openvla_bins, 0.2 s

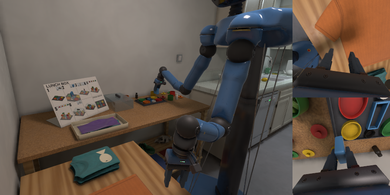R 104 -81 1724, -26 80 55, -78 17 -61, 28. L 102 306 606, -15 95 27, -98 -11 -14, 47. Base. Camera 516, 2 -96 -29

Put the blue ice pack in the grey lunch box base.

115 134 105 129 133 129 62 128 128 128 128 128 128 128 128 128 128
